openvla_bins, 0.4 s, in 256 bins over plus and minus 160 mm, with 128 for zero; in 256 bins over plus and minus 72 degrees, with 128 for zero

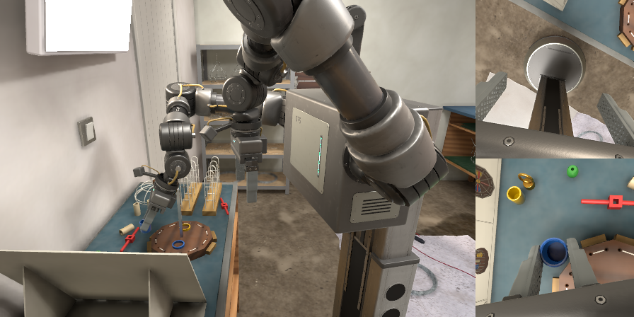R -271 189 885, -48 85 20, -18 -32 93, 30. L 18 60 685, 1 94 34, -19 -33 92, 110. Base. Camera 1451, -1 -94 -34

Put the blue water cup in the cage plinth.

177 148 159 129 145 134 0 128 128 128 128 128 128 255 128 128 128
